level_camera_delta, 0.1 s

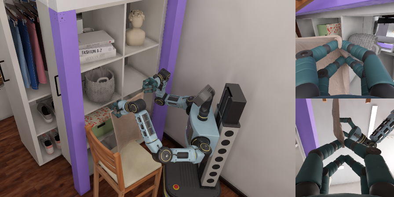R 68 973 1369, -62 7 -78, 79 1 -62, 0, tips 17 -9 132, 19 6 132, -19 5 132, -19 -5 132. L -110 1007 1192, -62 58 54, -37 -81 45, 0, tips 19 -2 129, 19 -19 128, -19 -6 132, -19 8 133. Camera 1955, 5 61 79, 100 -9 0

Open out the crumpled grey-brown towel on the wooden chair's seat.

R464480538500515500500t501527484i500464474m500465474r500535474 L463481538509498514499t499482489i500527487m500537472r500462472
